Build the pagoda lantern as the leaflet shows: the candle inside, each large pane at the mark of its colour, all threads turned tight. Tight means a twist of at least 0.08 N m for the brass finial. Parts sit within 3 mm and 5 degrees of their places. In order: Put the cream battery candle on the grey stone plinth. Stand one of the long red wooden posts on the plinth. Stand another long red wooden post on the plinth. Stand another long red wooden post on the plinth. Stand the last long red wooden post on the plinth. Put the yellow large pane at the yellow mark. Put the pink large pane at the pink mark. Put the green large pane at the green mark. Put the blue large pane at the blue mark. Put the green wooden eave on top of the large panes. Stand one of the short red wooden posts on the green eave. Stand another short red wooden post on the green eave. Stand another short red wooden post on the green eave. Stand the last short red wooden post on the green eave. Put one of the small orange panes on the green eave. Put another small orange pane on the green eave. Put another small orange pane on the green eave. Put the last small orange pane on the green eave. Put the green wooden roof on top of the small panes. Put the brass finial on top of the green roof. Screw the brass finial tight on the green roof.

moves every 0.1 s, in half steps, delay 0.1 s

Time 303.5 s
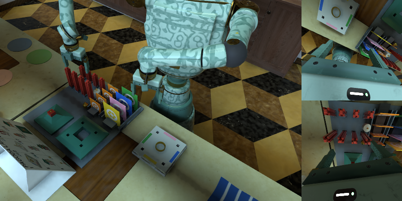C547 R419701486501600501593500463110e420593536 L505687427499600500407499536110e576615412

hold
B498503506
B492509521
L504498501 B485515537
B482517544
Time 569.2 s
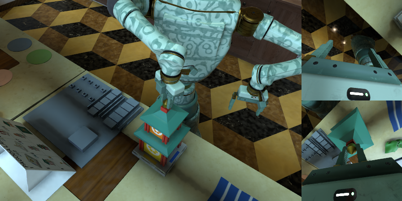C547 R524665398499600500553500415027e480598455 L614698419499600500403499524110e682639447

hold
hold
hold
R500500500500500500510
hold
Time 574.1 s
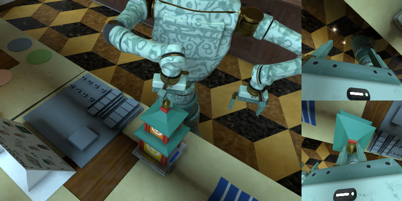C547 R525666398499600500403499523027e474623449 L614698419499600500403499524110e682639447

R500498500501608498500
R500498500501608498500
R502498501500608500500
R501498503500608500500
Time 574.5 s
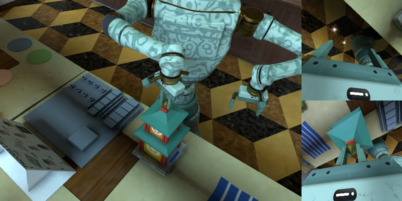C547 R525666398500600500448500586027e474616451 L614698419499600501403499524110e682639447

R499498502500608500500
R500498500501610498500
R502498501501608498500
R501498503500608500500e513460509
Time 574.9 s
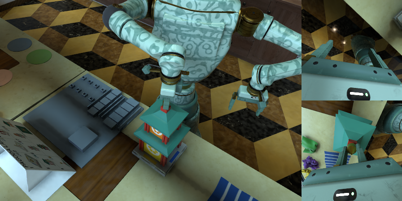C547 R525666398500600500526500597027e475609452 L614698419499600501403499524110e682639447

R501498503500610500500
R501498503501608498500
R502498501501608498500
R500498500501608498500e506490502
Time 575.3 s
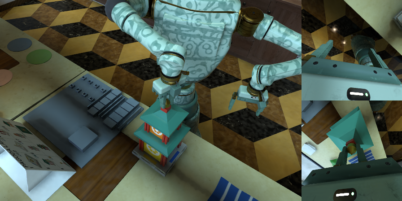C547 R524666398500600500587501549027e478601454 L614698419499600501403499524110e682639447

R501498503501608498500e498502499
R499498502501608498500e501500498
R501498503501610498500e500500500
R502498501501608498500e500500500
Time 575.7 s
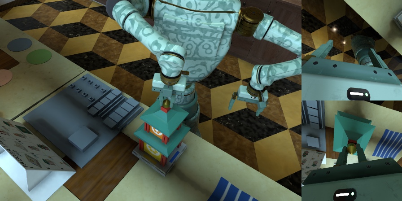C547 R524666398499600500596501471027e479599454 L614698419499600501403499524110e682639447

R502498501501608498500e500500500
R502498501501608498500e503494502
R502498501500608500500
R502498501500598500500
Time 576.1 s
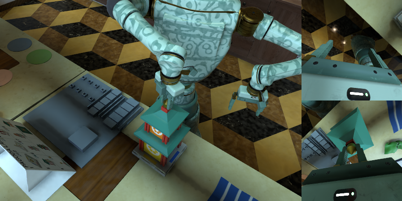C547 R524666398500600500546501411027e480599454 L614698419499600501403499524110e682639447

R502498501500582500500
R501498503500550500500
R499498502500520500500
hold
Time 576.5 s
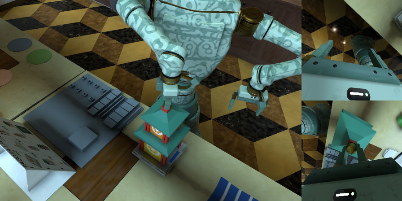C547 R524666398499600500498500400027e483594456 L614698419499600501403499524110e682639447

hold
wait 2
R502498501500500500510
hold
hold
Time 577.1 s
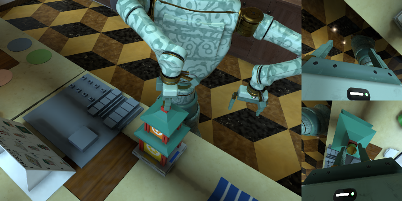C547 R525666398499600500498500400037e483594456 L614698419499600501403499524110e682639447

hold
R499498502500484500500
R499498502500442500500
R499500502500408500500
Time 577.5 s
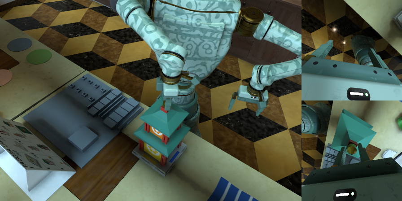C547 R525665398499600500516500401037e482596455 L614698419499600501403499524110e682639447

R497500501498394499500
R498500499498392499500
R499500502499394502500
R501500503499394502500
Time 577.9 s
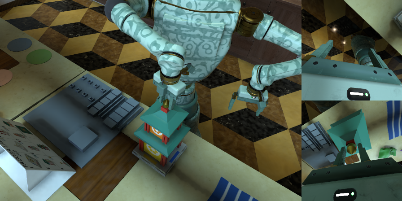C547 R524666398500600500575500434037e478601454 L614698419499600501403499524110e682639447

R502500501499394502500
R500500500500392500500
R497500501500394500500
R499500502499392502500
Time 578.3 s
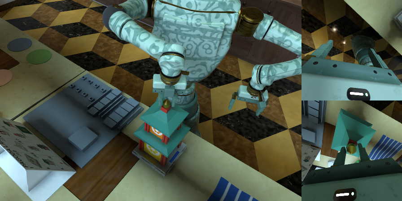C547 R525666398500600500600500507037e475609452 L614698419499600501403499524110e682639447

R499500502499392502500
R500500500499392502500
R500500500500394500500
R501500503500394500500
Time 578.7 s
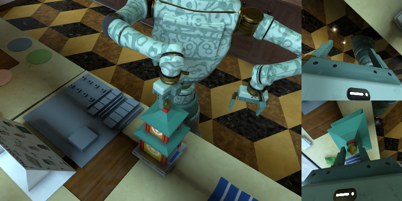C547 R524666398500600500557500582037e474618450 L614698419499600501403499524110e682639447

R501500503499394502500
R499500502499392502500
R500500500499394502500
R500500500500394500500
